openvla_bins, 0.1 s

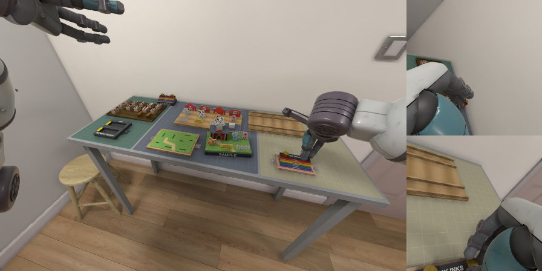R 387 71 561, 0 79 62, 80 -37 47, 8, tips 20 45 152, 34 72 153, 9 75 154. L -228 -269 352, 72 -25 65, 69 13 -71, 119, tips 21 14 152, 30 -130 154, 6 -130 154. Base. Camera 451, 0 -79 -62

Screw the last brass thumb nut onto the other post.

128 128 128 128 128 128 0 128 128 128 128 128 128 128 128 128 128 128 128 128 128 128 255 128 128 128 128 128 128 128 128 128 128 128 128
